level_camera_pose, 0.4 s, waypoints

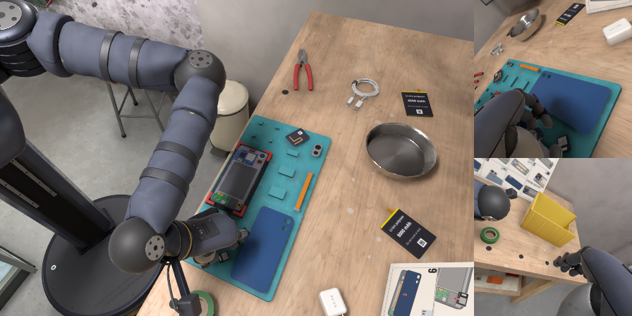R -369 337 110, 0 100 0, 66 0 -75, 96, tips 15 -12 123, 21 106 124, 4 106 125, -13 107 122, -28 104 102. L -59 587 173, 1 100 0, -83 1 -55, 13, tips 17 -27 106, 17 -66 108, 6 -43 74, -10 -40 66, -21 -39 60. Base. Camera 616, -5 83 55, 100 6 0
R408584278500600500566500425096t500500500i500500500m500500500r500500500l500500500 L485647293501600500417501445013t500500500i500500500m500500500r500500500l500500500 B500500500

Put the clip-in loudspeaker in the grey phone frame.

L485647292500600500420500441013t501500500i501499500l500500499
